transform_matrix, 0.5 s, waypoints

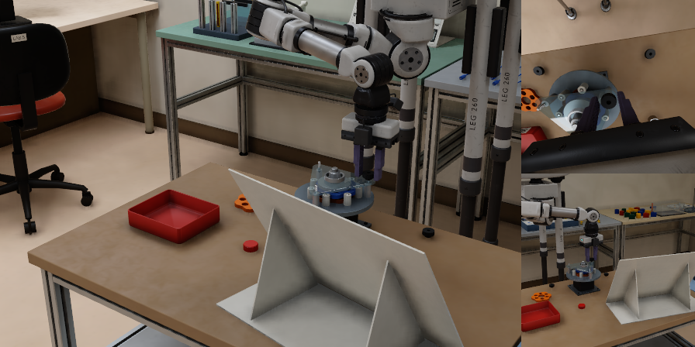R 617 101 921, 0 0 -100, -4 100 0, 33. Base. Camera 2000 778 1591, -75 -52 -40, -56 83 -1
matrix: -0.999 -0.043 -0.005 0.617 -0.042 0.999 -0.003 0.101 0.005 -0.003 -1.000 0.921; gripper: 0.033
base: 0.000 0.000 0.000

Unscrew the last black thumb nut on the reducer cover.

matrix: -0.378 0.926 -0.002 0.617 0.926 0.378 0.003 0.100 0.003 -0.001 -1.000 0.920
